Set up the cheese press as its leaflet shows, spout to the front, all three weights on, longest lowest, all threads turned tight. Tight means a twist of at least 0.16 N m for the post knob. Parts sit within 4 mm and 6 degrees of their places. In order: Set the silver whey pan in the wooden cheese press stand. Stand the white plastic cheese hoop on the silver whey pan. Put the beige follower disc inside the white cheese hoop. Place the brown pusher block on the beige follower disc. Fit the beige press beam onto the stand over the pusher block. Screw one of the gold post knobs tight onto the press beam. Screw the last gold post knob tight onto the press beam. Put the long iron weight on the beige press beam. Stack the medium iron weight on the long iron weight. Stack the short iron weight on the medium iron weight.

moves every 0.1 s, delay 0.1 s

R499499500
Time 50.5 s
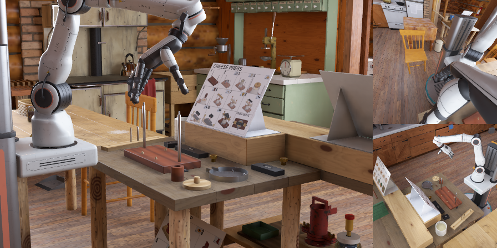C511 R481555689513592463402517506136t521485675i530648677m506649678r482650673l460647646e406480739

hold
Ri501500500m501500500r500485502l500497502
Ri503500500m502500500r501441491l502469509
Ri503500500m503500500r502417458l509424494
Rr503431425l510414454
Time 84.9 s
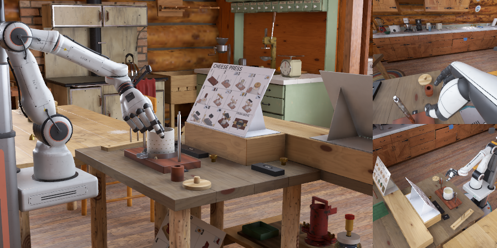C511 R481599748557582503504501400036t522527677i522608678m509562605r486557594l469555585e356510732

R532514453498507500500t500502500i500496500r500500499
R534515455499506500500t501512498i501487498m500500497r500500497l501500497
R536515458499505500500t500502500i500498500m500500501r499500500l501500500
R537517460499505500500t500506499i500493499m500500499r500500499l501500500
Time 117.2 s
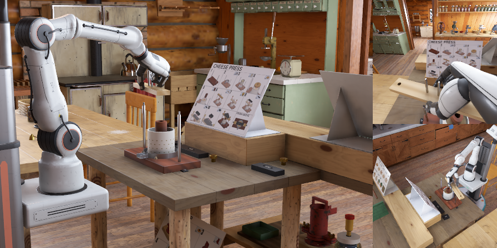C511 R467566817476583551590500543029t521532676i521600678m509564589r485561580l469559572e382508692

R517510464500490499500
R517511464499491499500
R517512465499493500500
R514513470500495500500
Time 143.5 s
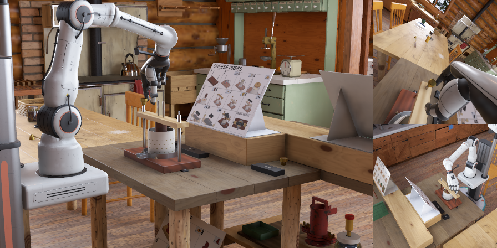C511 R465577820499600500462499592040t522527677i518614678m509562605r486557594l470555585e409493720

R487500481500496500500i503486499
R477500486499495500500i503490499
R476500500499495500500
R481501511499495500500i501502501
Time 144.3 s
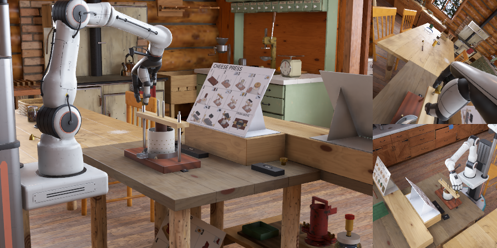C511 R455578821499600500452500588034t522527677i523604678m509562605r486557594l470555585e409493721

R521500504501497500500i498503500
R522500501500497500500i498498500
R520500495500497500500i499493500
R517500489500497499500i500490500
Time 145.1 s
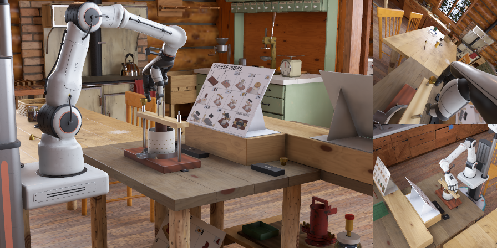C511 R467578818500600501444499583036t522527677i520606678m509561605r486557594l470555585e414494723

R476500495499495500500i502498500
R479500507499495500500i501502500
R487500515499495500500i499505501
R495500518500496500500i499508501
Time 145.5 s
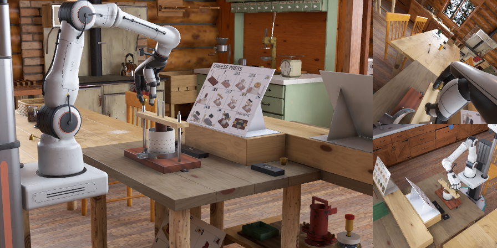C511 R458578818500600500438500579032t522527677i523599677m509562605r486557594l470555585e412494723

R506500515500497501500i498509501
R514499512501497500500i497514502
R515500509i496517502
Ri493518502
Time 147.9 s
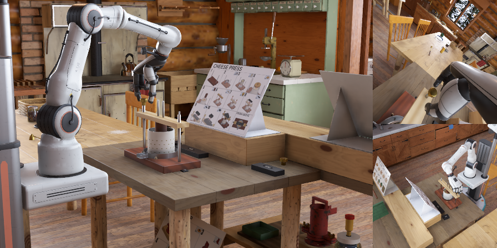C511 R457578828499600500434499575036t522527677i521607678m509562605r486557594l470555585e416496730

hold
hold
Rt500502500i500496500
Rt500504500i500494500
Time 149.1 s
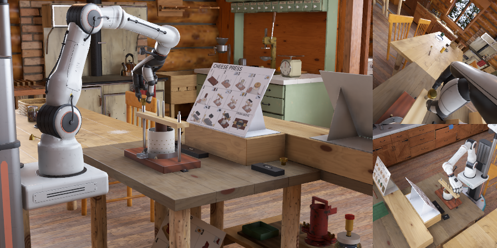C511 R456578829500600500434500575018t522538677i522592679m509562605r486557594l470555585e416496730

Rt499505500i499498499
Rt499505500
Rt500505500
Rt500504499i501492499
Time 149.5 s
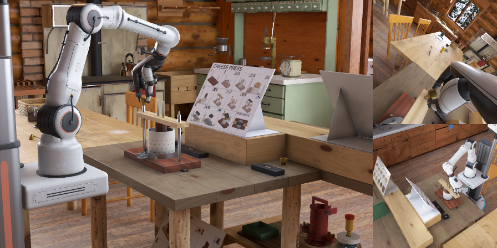C511 R456578829500600500434500575012t521543677i521592678m509562605r486557594l470555585e416496730

Rt501512496i503482496m500500496r500500496l500501497
Rt502521493i504474492l501500496
R500499498500502500500t502524492i504472490m500500495r500500496l501501496
R500499498500511500500t502525492m500500495r500500496l501501496
R500499498500520500500r500500496
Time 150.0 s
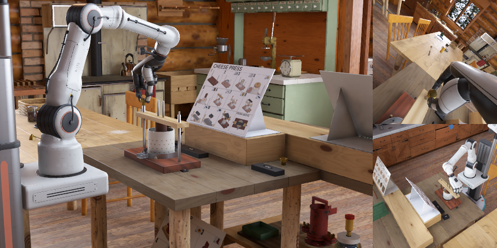C511 R456578829499600500437500577011t521544676i522589678m509562600r486557590l470556580e414496728

R500499498501525499500t504525492m500500496r500501496l501501497
R501499498501525499500t507525492m500500496r500501496l500501497
R501499498501518499500
R501499498501511499500t511525492m500500496r499501496l500501497
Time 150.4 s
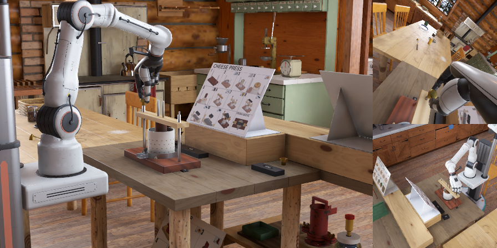C511 R456578829499600500467500594010t515544676i522588678m509563595r486558584l470558576e408493721

Ri504474491m500500496r499501496l500501497
R501499498500502499500
Rt512525492m500501497r500502498
hold
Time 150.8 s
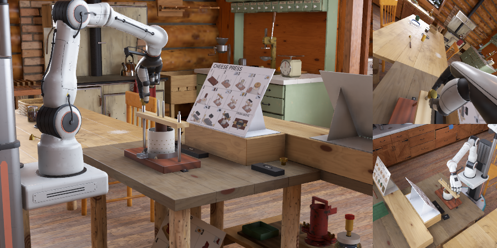C511 R456578829499600500471500596010t515544676i522588678m509563591r486559581l469559573e407493720

Rt510519495i503481494m500501499
R501498498t503506499i501493499m500500501r500499500
Rt499500500i500501500m500499501
Rt499499500m500499501
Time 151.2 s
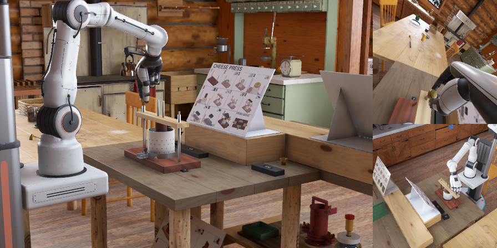C511 R456577829500600500471500596012t516543676i522590679m509563590r486559580l469559573e407493720

Rt500498499i500501499
Rt500497500i499501500
R500498498t501494500i499505499m500500503r500499502l500499502
Rt503492501i499509500m500497505l501497504
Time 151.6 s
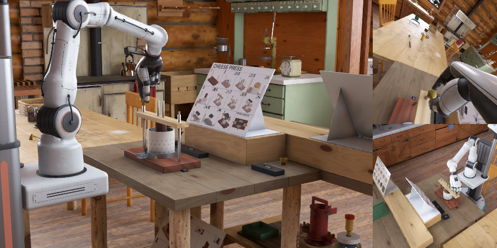C511 R456577829500600500472500596017t515540676i521593678m509563591r486559581l469559573e406493720

R500498499t504494501m500499509r500499508l501498507
Rt504496500i500503500m500500506r500499506l501499505
Rt503499500m500500504l500499503
Rm499500503r500500503l500500502
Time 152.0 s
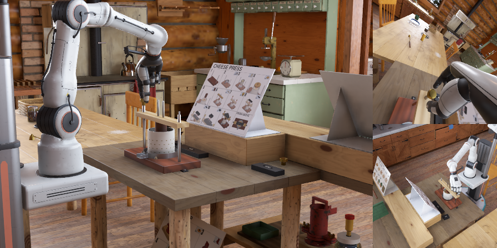C511 R456577829500600500472500596026t520533676i521600678m509561599r486557588l469556580e406493720

Rm499500503r500500503l500500502
R500498499m500500503r500500503l501500502
R500494499m500500503r500500503l501500502
R500489498m500501503r500500503l501500503
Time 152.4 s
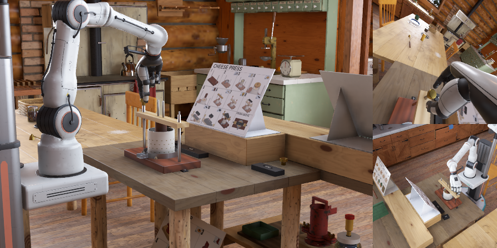C511 R456576829500600500472500596026t521533677i521600678m509560603r486557592l470556583e406493719

R500484498
R502482497t500499500i500501500m500501502
R509483486500501500500i500501500
R520485473500503501500i501500500
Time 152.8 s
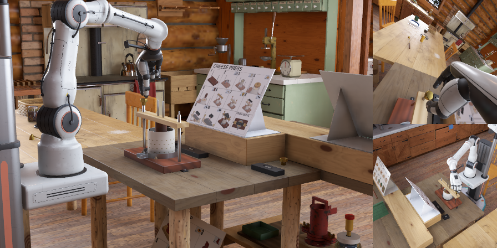C511 R459569825500600500473500596027t521533677i521602678m509561605r486557594l470556584e405492718

R533485464500507502500i500499500
R544486463500511504500
R552487464500514505500
R555490467500516505500
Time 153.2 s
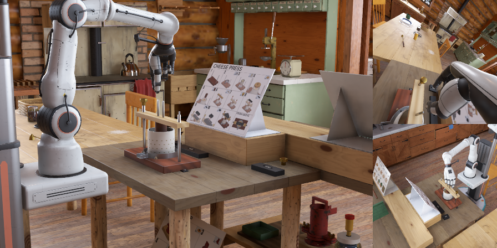C511 R479563810494600502490497599027t521533677i522601678m509561605r486557594l470556584e407492715

R557492469500518505500
R558494471500519505500
R558495472501520506500
R560496473502521506500
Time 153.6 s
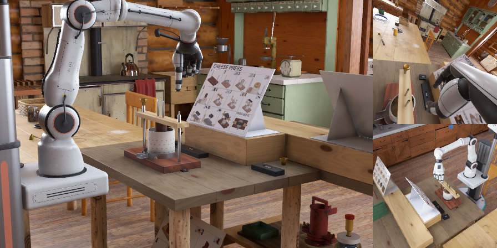C511 R500560800487599506515496599027t521533677i521601678m509561605r486557594l470556584e416494717

R560499474502522506500
R560501475503522506500
R561502476504523505500
R561503477504523505500
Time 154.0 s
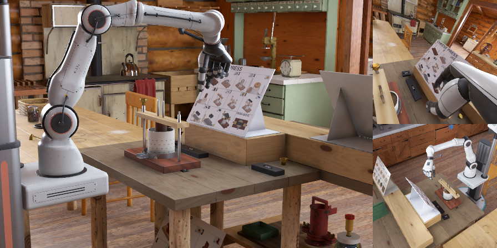C511 R526560790479597516546495589027t521533677i521601678m509561605r486557594l470556584e430498717

R560505479504523505500
R561509480505524505500
R560512484506524504500
R560516486506524504500
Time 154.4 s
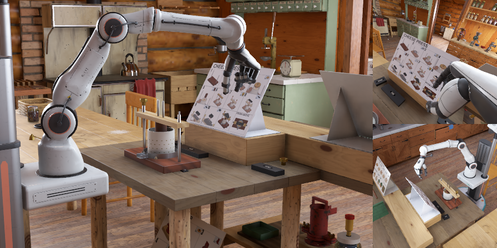C511 R555564782478592532576496565027t521533677i521601678m509561605r486557594l470556584e444506717

R558521490506523504500
R556528493506523503500
R551535498506522502500
R547541501506522501500
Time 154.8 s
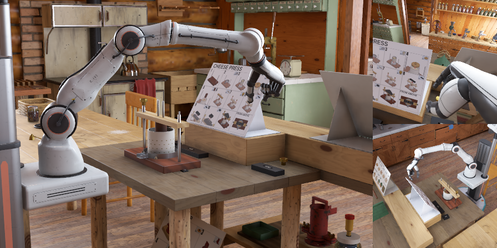C511 R577575781482588544591498541027t521533677i521601678m509561605r486557594l470556584e457517717

R540547504505521501500
R534551507505520501500
R528556509505519500500
R522557509504517500500
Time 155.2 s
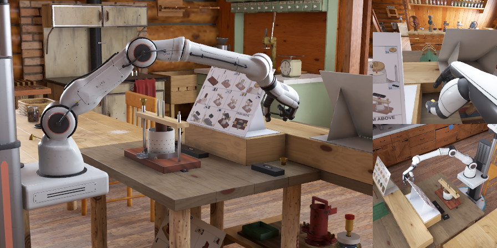C511 R593596784492584554599501514027t521533677i521601678m509561605r486557594l470556584e465526720

R515551506502512500500
R509543504501507499500
R504529503
R501519502500502499500
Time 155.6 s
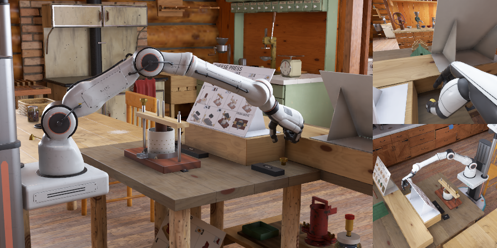C511 R598616786497583556600501503027t521533677i521601678m509561605r486557594l470556584e470533723

R499509501
hold
hold
hold
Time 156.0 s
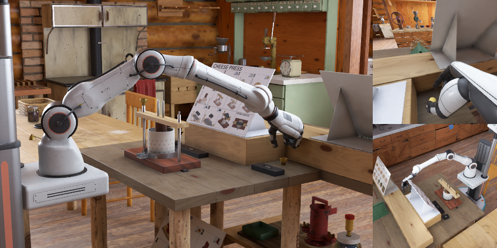C511 R598617786498583556600501502027t521533677i521601678m509561605r486557594l470556584e470534723

hold
hold
R499499501
hold
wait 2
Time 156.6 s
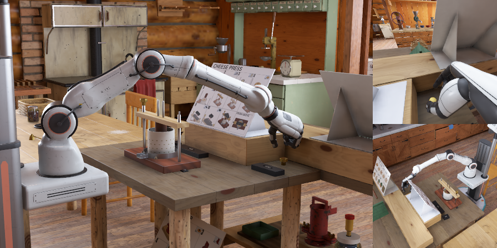C511 R598617787498583556600501502027t521533677i521601678m509561605r486557594l470556584e470534724

R499507499
R499514500
R499521500
R499521500500500499500
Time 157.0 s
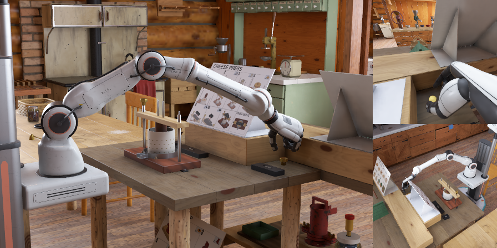C511 R598624787498583556600501502027t521533677i521601678m509561605r486557594l470556584e471536724

R498521500
R499516500
R499513500t501504499i500496499m500500499r500500499l500500499
R499507500t501502500i500497500m500501500r499500500l500499500
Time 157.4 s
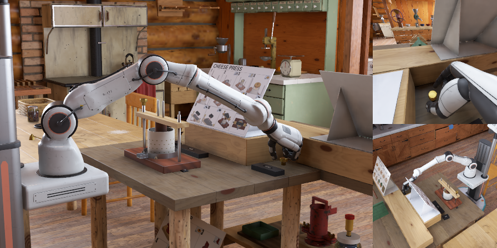C511 R598631787499583556600500502025t521534676i522599678m509561605r486557593l470556584e473539724

R499504499t501504500i500496500
R499502500t500499500i500501500r500500501l500500501
R499501500t501508499i501492499m500500499r500500499l500501499
Rt500501500i500498500m500500501r500500501l501500500
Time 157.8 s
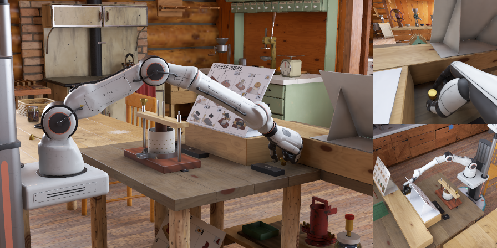C511 R598633787499583556600500502022t522537676i522597678m509562605r486557594l469556584e473540724

Rt500503500i500496500m499500500r500500499l501500499
Rt500509498i501490498m500500497r500501497l501500497
Rt499502500i499497500m500500501r500501500l500500501
Rt500501501i499503501r500500502
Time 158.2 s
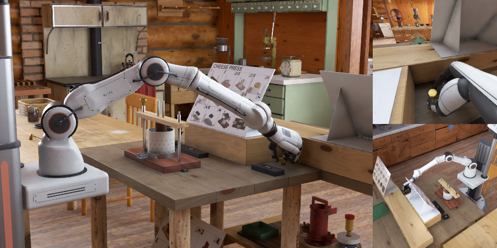C511 R598633787499583556600500502013t522542675i522591677m509562603r486557592l470556583e473540724

Rt500504500i500495499m500500501r500500501l500500501
Rt501514496i502485495m500500496r500500496l501500496
Rt502523493i504475492
Ri503478493m500500495r500500496l501501496
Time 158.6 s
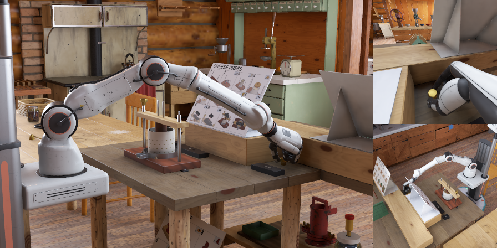C511 R598633787499583556600500502011t521544676i523590677m509562601r486557590l470556581e473540724

Rm500500495r500500496l501501496
Rr500501496
Rm500500496r500501496l500501497
Rm500500496r500501496l500501497
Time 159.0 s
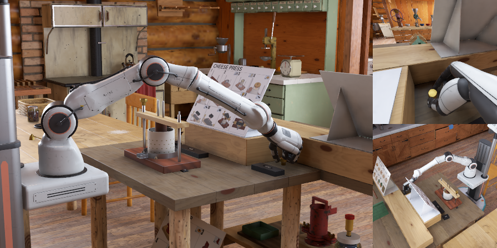C511 R598633787499583556600500502011t521543676i522589677m509562597r486558586l470557577e473540724

hold
Rm500500496r499501496l500501497
R499496499
R499492499m500501497r499502498l500501498
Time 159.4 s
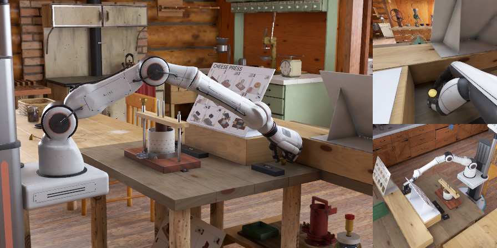C511 R598632787499583556600500502011t521543676i522589677m510562592r486559581l469558573e473540724

R499486500
R499481500m500502498r500502499l500501499
R498471499
R496460499500501500500
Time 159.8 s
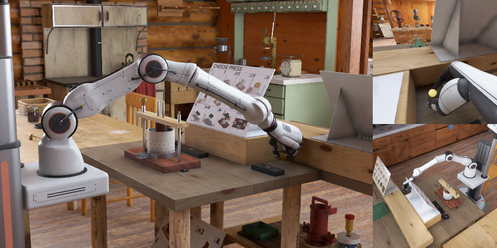C511 R598625787499583556600500502012t521543676i522589677m510564589r486561580l469560572e471536724

R492449497500503500500
R486442496500505500500
R478440494500506500500
R471444492499506501500
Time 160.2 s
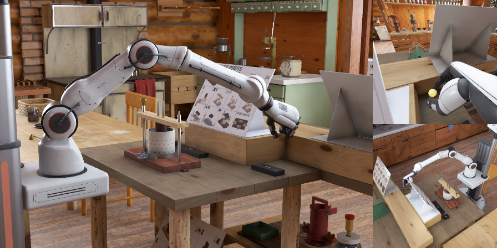C511 R593602785504582557600499495012t521543676i522589677m510564589r486561580l469560572e461521722

R463449490499507501500
R457455489499508501500
R450462488499508501500
R447468488499509501500
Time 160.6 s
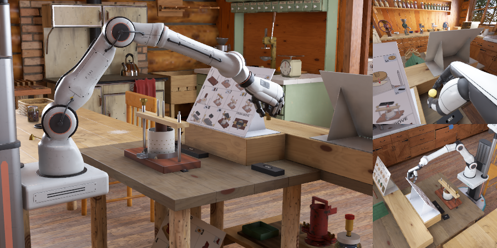C511 R576582779511582556598499482012t521543676i522589677m510564589r486561580l469560572e439503719

R443474488499509502500
R442478488499508502500
R440483487499509502500
R438486488499509502500
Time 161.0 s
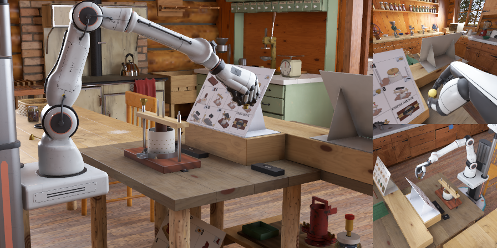C511 R552572773519582554594500467012t521543676i522589677m510564589r486561580l469560572e413493713

R438489489499508502500
R437491490499508502500
R437494491499508502500
R437496493499507502500
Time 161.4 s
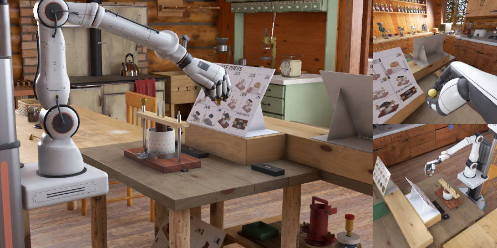C511 R522568768527582550588500453012t521543676i522589677m510564589r486561580l469560572e387491703

R437498495499506502500
R439501497499505502500
R447505501499503502500
R459509505500501502500
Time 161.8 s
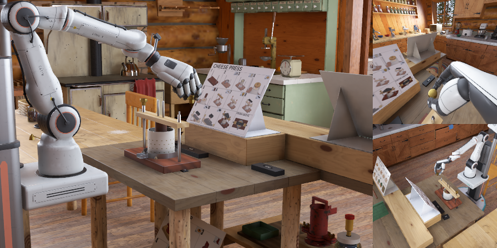C511 R500567766531582548584499446012t521543676i522589677m510564589r486561580l469560572e371497687

R477513507
R492514506
R499510504t503522493i503480494r500501499
hold
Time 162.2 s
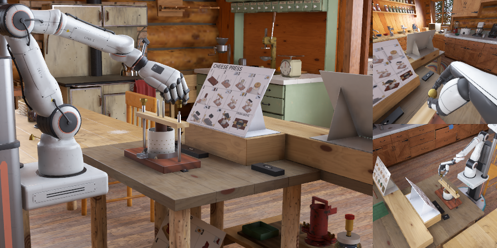C511 R494572768530582548584500446012t521544676i522590677m510564589r486561580l469560572e371498684

hold
hold
hold
hold
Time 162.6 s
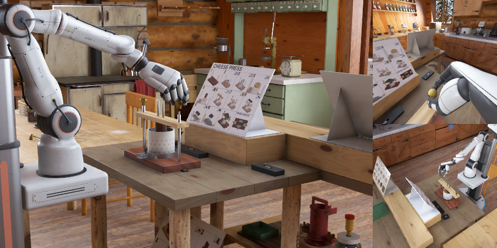C511 R494572768530583548585501447012t521544676i522590677m510564589r486561579l469560572e371498684

R501500500
hold
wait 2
R500501500
R499502501500500498500
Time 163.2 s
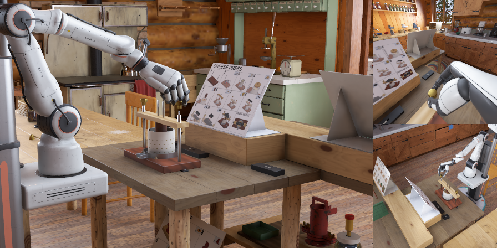C511 R494573769530583548585500447012t521544676i522590677m510564589r486561579l469560572e371498684

R499504502500500497500
R499505501
R499506500
R499505500
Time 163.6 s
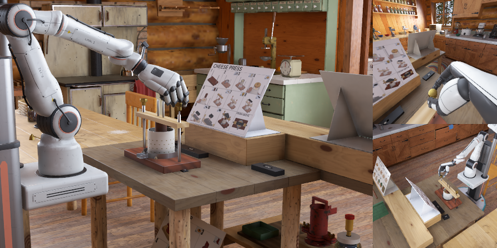C511 R494575769532582548584498447012t521544676i522590677m510564589r486561579l469560572e372498684

R500505500
R501505500
R500505499
R500504499
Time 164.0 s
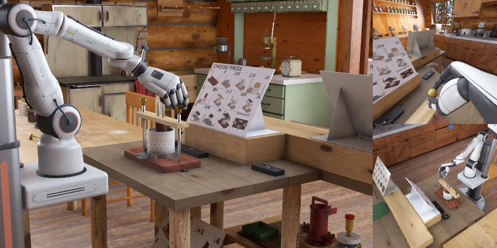C511 R494577769532582548585498447012t521544675i522590677m510564589r486561579l469560572e372497684

R500502499
hold
R500502500500501500500
R500500500500500500500
hold
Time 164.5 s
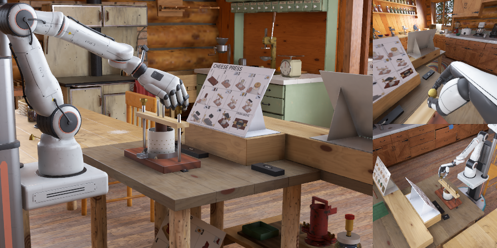C511 R494577769532582548584498446012t522545675i522591677m510564589r486561579l469560572e372497684

hold
hold
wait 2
R500499500500501500500t501512496i502487496
Rt500502500i500498500
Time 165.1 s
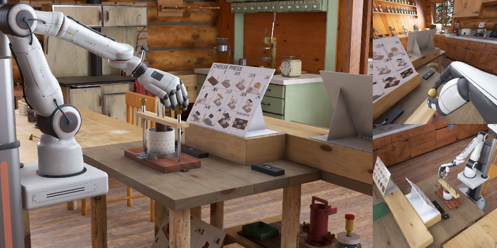C511 R494577769532582548584498446012t522544675i522591677m510564589r486561579l469560572e372497684

Rt500499500i500501500
Rt500499500i500501500
Rt500498500i500502500
Rt500498500i500502500
R500499500t500492500i500508500m500498504r500498503l501498503
R501499500499500500500t500491501i500507500m500499506r500499505l500498505
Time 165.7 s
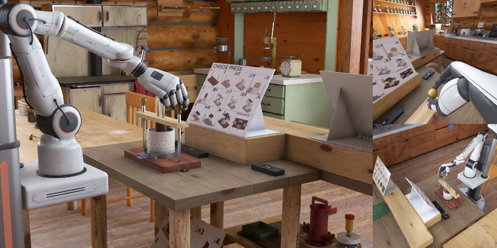C511 R494577769532582548584498446019t521540676i521596678m510564590r486561580l469559573e373497684

R502499501494500504500m499499508r500497510l501497508
R502499502489500508500m499500509
R503497504484500511500t500498500m499500508r499501505l500500504
R504497505481500513500m500500503r500500503l500500502
